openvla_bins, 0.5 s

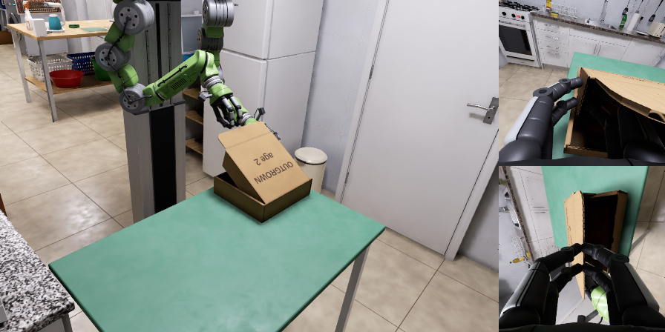R -57 -154 1337, 45 89 -5, -57 34 75, 0, tips 18 -7 147, 18 6 147, -18 6 146, -18 -6 146. L 96 -77 1429, 66 64 -39, -63 19 -76, 1, tips 19 11 145, 18 -6 145, -18 -13 146, -18 3 145. Base. Camera 747, 7 -87 -48

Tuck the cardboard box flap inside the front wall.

130 131 128 128 128 129 0 128 126 128 128 129 128 128 128 128 128 128 128 128 128 128 128 128 128 0 128 128 128 128 128 128 128 128 128 128 128 128 128 128 128
